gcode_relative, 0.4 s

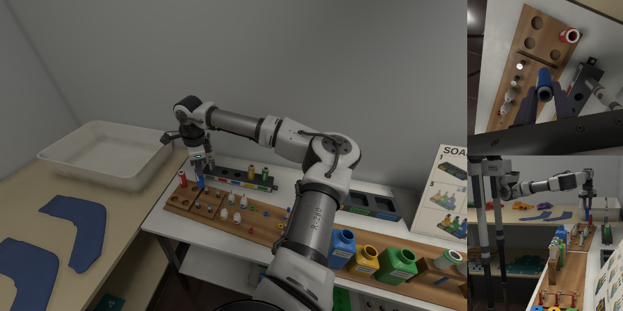R 701 224 955, 1 0 -100, 89 46 1, 25. Base. Camera 253 16 1427, 75 15 -65, 19 -98 0

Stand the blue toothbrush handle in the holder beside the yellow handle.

G91 G1 X64.9 Y-65.1 Z6.8 A-0.3 B0.1 C3.0 S0.0
